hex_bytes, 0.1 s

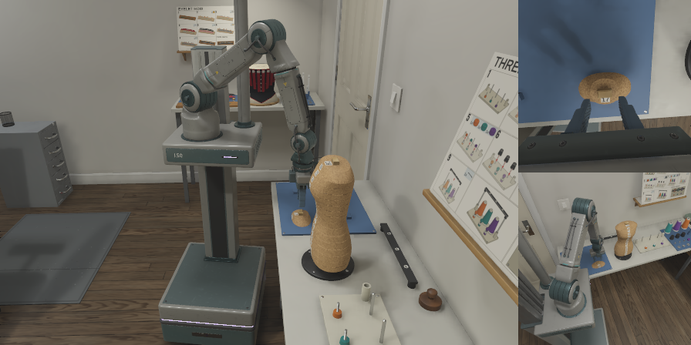R 140 664 1190, -1 100 1, 1 1 -100, 44. Base. Camera 740, -1 42 91, 100 2 0

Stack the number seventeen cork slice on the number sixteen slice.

7FE80C8458008008009A0800800800
